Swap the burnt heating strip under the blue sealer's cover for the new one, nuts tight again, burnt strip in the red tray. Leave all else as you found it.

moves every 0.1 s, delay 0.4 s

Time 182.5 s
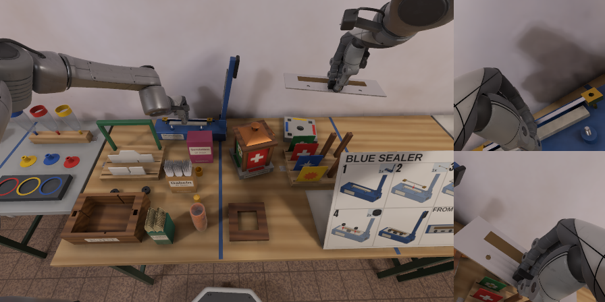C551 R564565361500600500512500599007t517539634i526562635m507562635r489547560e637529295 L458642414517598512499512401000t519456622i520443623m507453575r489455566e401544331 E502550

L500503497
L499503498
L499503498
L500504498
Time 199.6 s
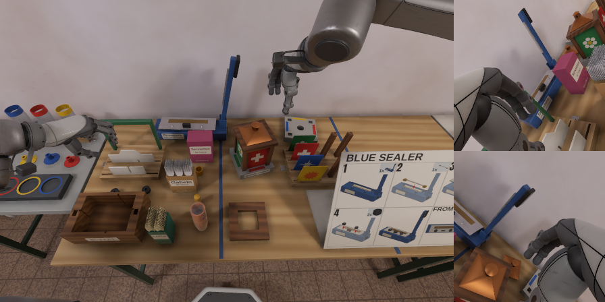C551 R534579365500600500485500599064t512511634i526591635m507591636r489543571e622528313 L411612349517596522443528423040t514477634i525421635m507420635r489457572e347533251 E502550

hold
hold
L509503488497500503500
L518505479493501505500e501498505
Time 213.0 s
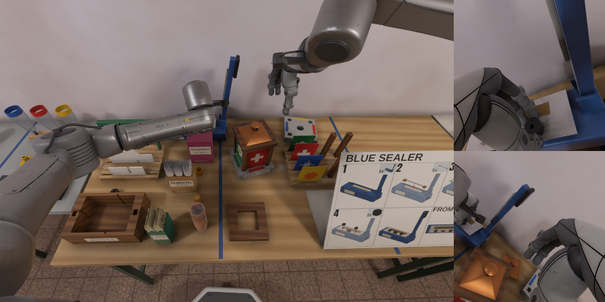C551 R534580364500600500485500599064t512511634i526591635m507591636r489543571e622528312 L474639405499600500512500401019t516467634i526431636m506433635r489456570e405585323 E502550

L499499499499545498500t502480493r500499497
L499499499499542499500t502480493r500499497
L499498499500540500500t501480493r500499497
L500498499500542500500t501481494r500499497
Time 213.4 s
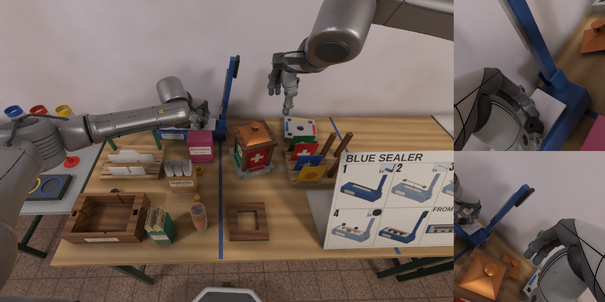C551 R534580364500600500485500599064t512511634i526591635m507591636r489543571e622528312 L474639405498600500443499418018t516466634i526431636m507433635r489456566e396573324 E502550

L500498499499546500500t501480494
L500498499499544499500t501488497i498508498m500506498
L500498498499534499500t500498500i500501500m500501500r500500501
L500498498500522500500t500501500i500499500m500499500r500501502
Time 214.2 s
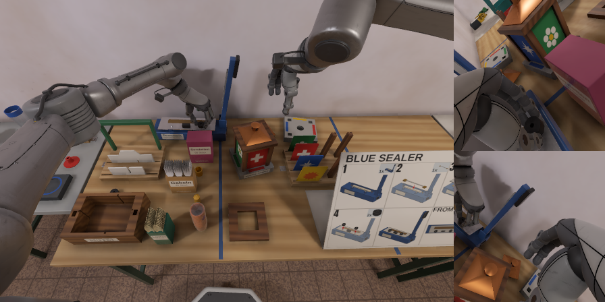C551 R534580364500600500485500599064t512511634i526591635m507591636r489543571e621528312 L473639405501600500402500521020t516467634i526430636m507432636r489454561e421569335 E502550

Lt499505500i499495500m500494500r500501503
Lt499503500i499498500r500501506
L500499499500493500500m500498500r500501506
L499499499500475500500r500500505e468500492
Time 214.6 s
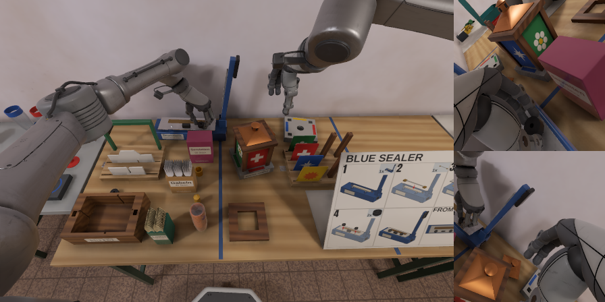C551 R534580364500600500485500599064t512511634i526591635m507591636r489543571e621528312 L473639405500600500403500526024t515469634i527428636m507430635r489455562e422569335 E502550

L499499498500459500500m500501500r500500503
L498498496500454500500
L499498497501455499500r500500501
L501499497501458499500
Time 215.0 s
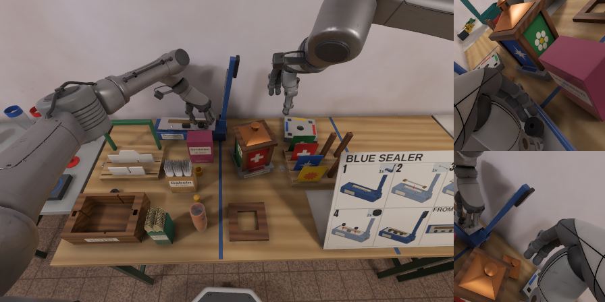C551 R534580364500600500485500599064t512511634i526591635m507591636r489543571e621528312 L473639406499600500401499517032t515473634i526425636m507425635r489457569e415568333 E502550

L503500497501460499500e484508489
L503500497501458499500e492530487
L501499498501454499500
L500499499502451499500
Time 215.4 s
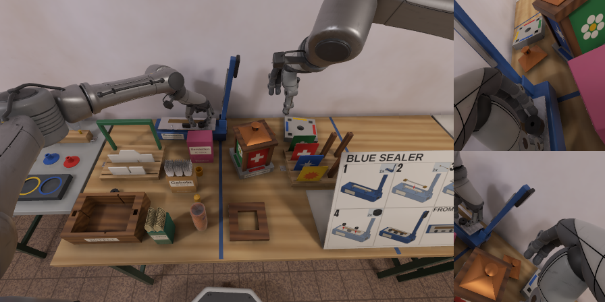C551 R534579364500600500485500599064t512511634i526591635m507591636r489543571e622528312 L473639406498600499411498454031t515473634i526425636m507426635r489457571e399565328 E502550

L501498499502451500500
L501499499501451501500
L501499500501450501500
L501499499501450501500e546516511
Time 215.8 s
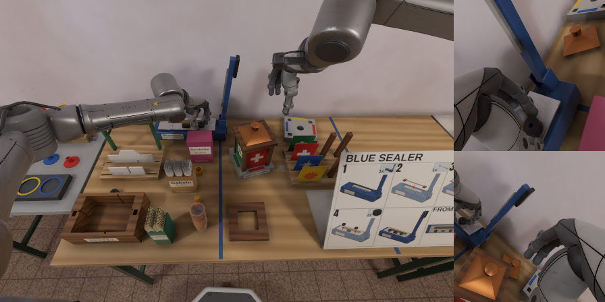C551 R534580364500600500485500599064t512511634i526591635m507591636r489543571e621528312 L474639405500600498457499410031t515473634i526425636m507426635r489457571e398577323 E502550

L501499499500454501500t500498500i500504499m500502500
L501499499500465501500t501495500i500508499m500505500
Lt501492500i500510500m500509500
L499499498500513502500t502490500i500509500m500510500
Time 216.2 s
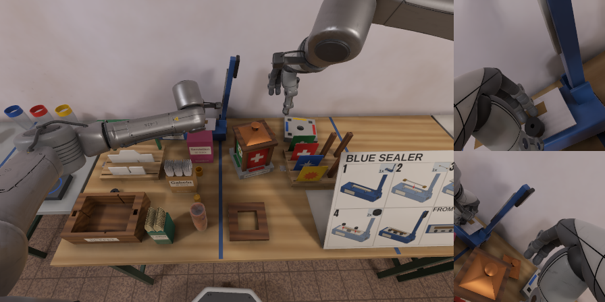C551 R534580364500600500485500599064t512511634i526591635m507591636r489543571e621528312 L474639405501600500527499404031t515473634i526425636m507426635r489457571e411587325 E502550

L498499498500537501500t500496499i499501499m500501499e466489495
L498499498500547500500t501489496i498504497m500502497r500500497
L498500498500549499500t502481493i498508496m499506496
L499499499500550499500t502481493i499511496r500500497e465480494
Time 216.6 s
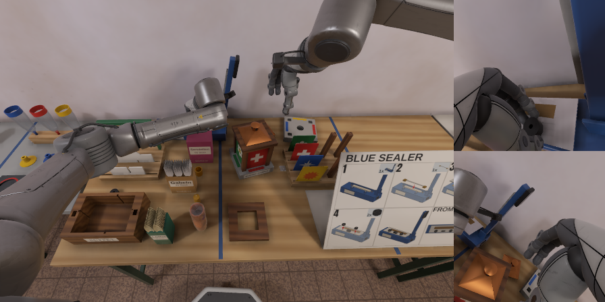C551 R534580364500600500485500599064t512511634i526591635m507591636r489543571e621528312 L474639405501600500560499420021t515469635i526432636m507431636r489457571e418589326 E502550

L499498499500550499500t501481494i499512497m500508497r500500497
L499498499500549499500t501482494r500500497
L499498499500548499500t501482494m500508497r500500497
L499498499500545499500t501482494i497512496r500499497
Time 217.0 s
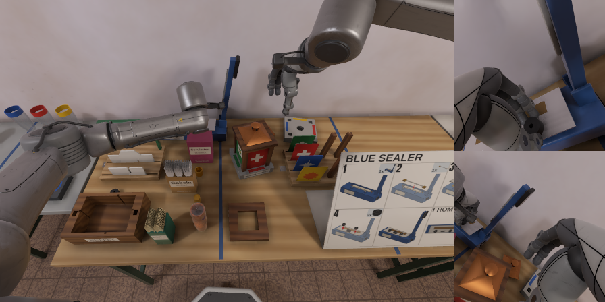C551 R534580364500600500485500599064t512511634i526591635m507591636r489543571e622528312 L474639405499600499497499400019t516466634i526431635m506432634r489456568e402582323 E502550

L499498500500542499500t501482494r500499497
L499498500500540500500t501482494r500499497
L499498500500541500500t501482494r500499498
L499498500499545500500t501482494r500499498
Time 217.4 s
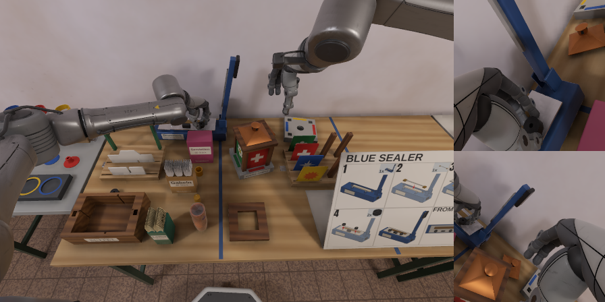C551 R534580364500600500485500599064t512511634i526591635m507591636r489543571e622528312 L474639405499600500432499426019t516466633i526431635m507432634r489456565e396569325 E502550

L500498500499545499500t500487496i499509497m500505498r500499499
L500498499499536499500t500496499i500503499m500502499r500500501
L500498498499520500500t500501500i499500500m500499500r500501501
L500498499500491501500i499500500
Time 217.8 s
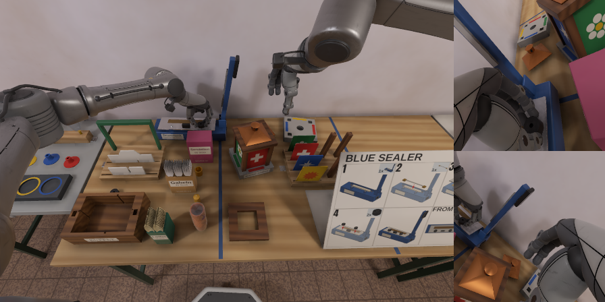C551 R534580364500600500485500599064t512511634i526591635m507591636r489543571e621528312 L473639405499600501402499478019t516466633i525430635m506432634r489455561e407567331 E502550

L499498498500465501500t500501500i500499500m500499500e459497488
L498498497500455500500
L499498497501455499500t500503500i500497500m500497500
L500499498501458499500m500498500
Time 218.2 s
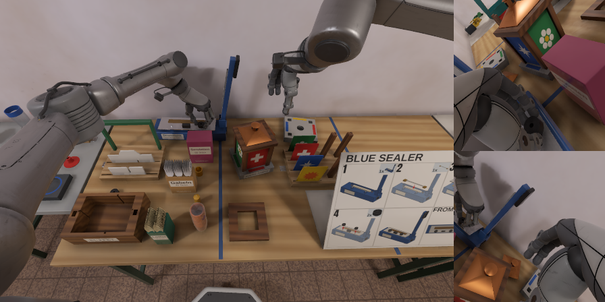C551 R534580364500600500485500599064t512511634i526591635m507591636r489543571e621528312 L473639405500600500402500518022t516468634i525429635m506431635r489455562e416568333 E502550

L501499497501461499500
L503500497501460499500r500500501e490523489
L502500497501456499500t500501500m500499500r500501505
L501499498501452499500t500502500r500501506
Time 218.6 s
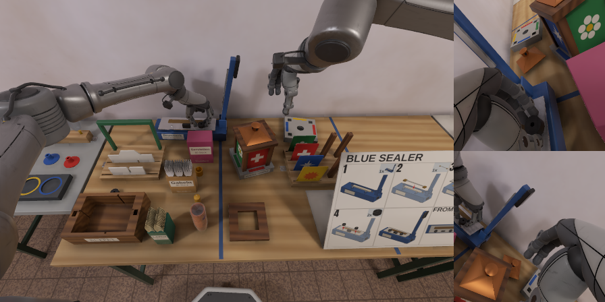C551 R534580364500600500485500599064t512511634i526591635m507591636r489543571e622528312 L473639406499600499413498450027t515470634i525426636m506428635r489455562e399564328 E502550

L501498500501451500500r500501506
L502499500501450500500m500499501r500500505
L501499500501450501500
L501499499501450501500r500500502
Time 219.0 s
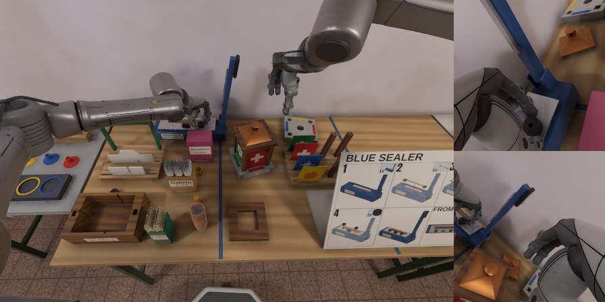C551 R534579364500600500485500599064t512511634i526591635m507591636r489543571e621528312 L473639405500600499452499413029t515471634i525426636m506427635r489456565e397574323 E502550

L501499499501452501500t500500501i500502500m500502500e547514510
L500499498500461501500t500497501i500505500m500505500
L500499499500475502500t501493501i500508500m500508500
L500500499500504502500t502490500i500510500m500507500
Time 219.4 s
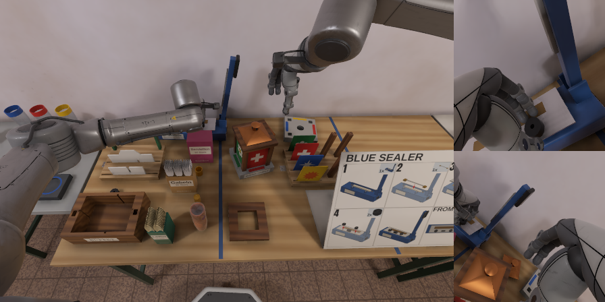C551 R534579364500600500485500599064t512511634i526591635m507591636r489543571e621528312 L474639405501600499522499402031t515472634i525425636m506426636r489456571e410585325 E502550

L499499499500532501500t501494500i500501500m500506500e471492495
L498499498500546500500t501492497i499504498m500504498r500500499
L498500498500549499500t502484495i499508497m500507496r500500497e459484492
L499500498500549499500t502478492i498512496m500510495
